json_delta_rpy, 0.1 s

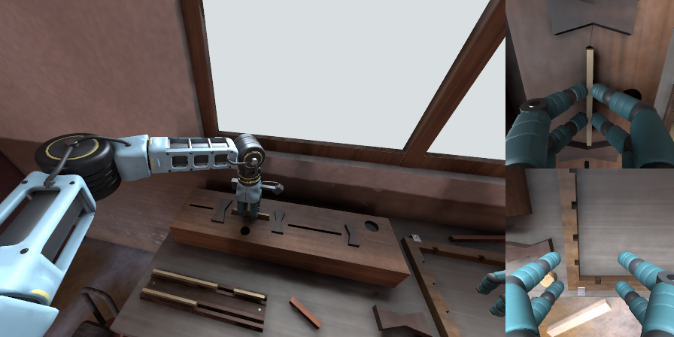R 359 -451 159, 0 1 -100, 1 -100 -1, 60, tips 19 -38 131, 19 38 131, -19 38 131, -19 -38 131. L 503 103 117, 1 -1 -100, -100 1 -1, 1, tips 19 8 130, 19 -9 131, -19 -9 130, -19 8 131. Base. Head 12 39. Camera 138 16 590, 76 16 -63, 21 -98 0

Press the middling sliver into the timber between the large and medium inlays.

{"left": {"grip": 0.00}}
